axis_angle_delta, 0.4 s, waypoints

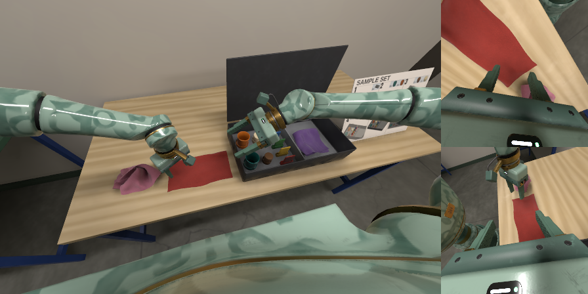R 384 -130 228, 1 84 -54, 100 -2 -1, 85. L 401 77 110, 0 0 -100, -54 84 0, 60. Base. Head -14 55. Camera 122 -18 605, 56 -14 -82, -24 -97 0

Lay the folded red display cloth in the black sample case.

right position: 0.7 0.8 3.2; rotation: 1.00 -0.03 -0.02 23.8
left position: 1.2 -5.5 -3.7; rotation: 0.01 -0.01 -1.00 27.7
base: 0.0 0.0 0.0
